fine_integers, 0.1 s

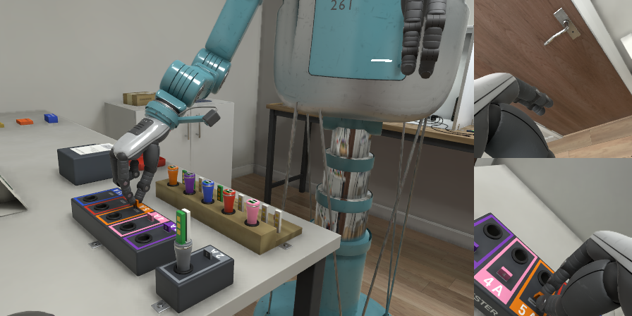R 477 -310 67, 6 -2 -100, 92 -38 7, 0, tips 15 40 124, 17 54 125, 7 45 63. L 464 92 310, 0 0 -100, -100 0 0, 96, tips 15 12 123, 21 -106 124, 4 -106 125. Base. Camera 947 70 313, -89 -36 -28, -39 92 4
47696,-31037,6718,25631,17202,597,0,1536,4027,12385,1698,5409,12494,651,4492,6256,46364,9213,30990,22217,-22208,-3,9600,1522,1198,12310,2118,-10567,12423,410,-10621,12529,0,0,0

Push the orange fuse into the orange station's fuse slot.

47689,-30939,6617,26244,16476,387,0,1706,5019,12058,1834,4440,12116,651,4491,6240,46366,9215,30977,22216,-22207,-6,9600,1522,1198,12310,2118,-10567,12423,410,-10621,12529,-3,11,0
